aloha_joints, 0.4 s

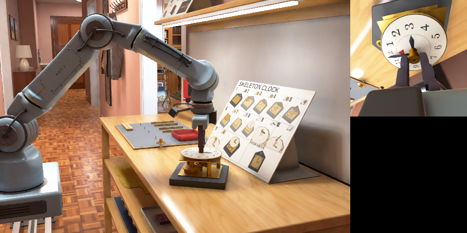R joints 20 37 -4 83 -16 70 -15, 591 -225 113, 1 0 -100, -49 -87 0, 19. Torso joints 443. Base. Camera 167 -1188 387, 33 93 -19, 94 -33 0
[0.355, 0.652, -0.076, 1.445, -0.280, 1.223, -0.269, 0.26, 0.443, 0.000, 0.000, 0.000]

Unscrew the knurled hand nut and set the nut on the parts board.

[0.495, 0.636, 0.143, 1.480, -0.440, 1.212, -1.059, 0.00, 0.443, 0.000, 0.000, 0.000]
